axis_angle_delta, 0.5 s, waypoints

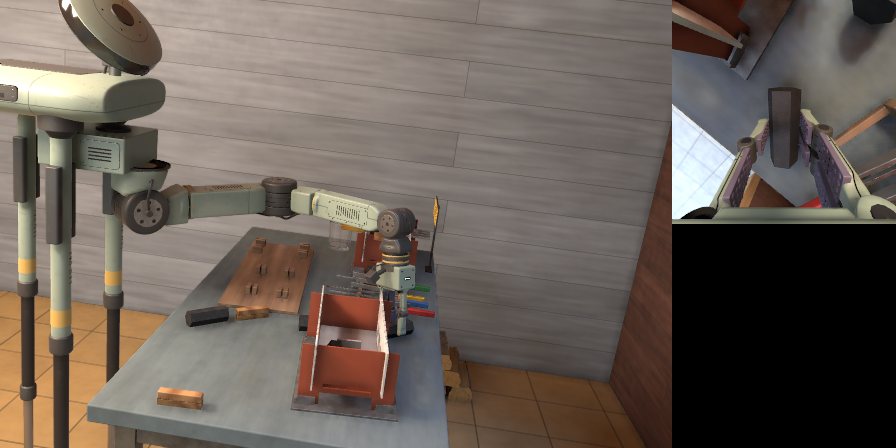R 861 -2 27, 12 -13 -99, -66 74 -17, 37. Base. Camera 815 -1494 659, -8 96 -26, 99 11 11

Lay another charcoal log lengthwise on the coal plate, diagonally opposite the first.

position: 0.0 0.0 3.3; rotation: 0.00 0.01 1.00 3.8; gripper: 2.8
